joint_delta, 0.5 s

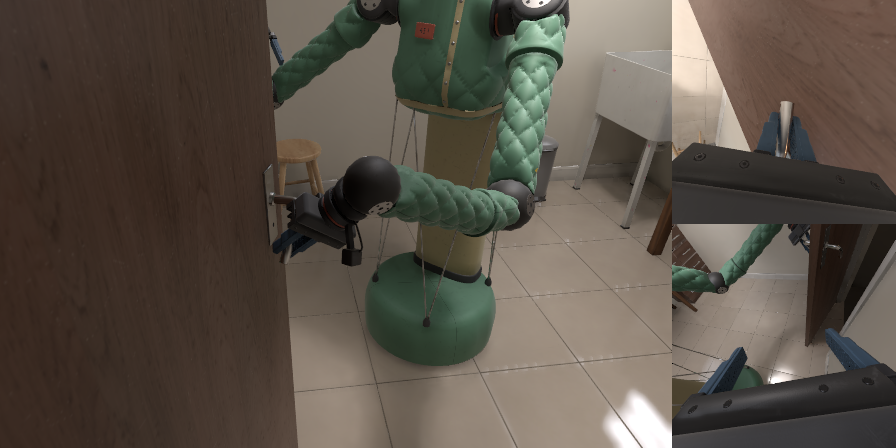R joints 14 48 12 135 -85 87 -21, 564 -309 1148, 33 73 -60, 92 -39 4, 110. L joints 44 14 -13 79 -120 90 74, 970 147 960, 25 -68 -69, 71 -36 60, 17. Torso joints 709. Camera 1460 640 1422, -68 -53 -51, -61 79 0

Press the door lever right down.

R499500502501502500500500 L496492494498501503517483
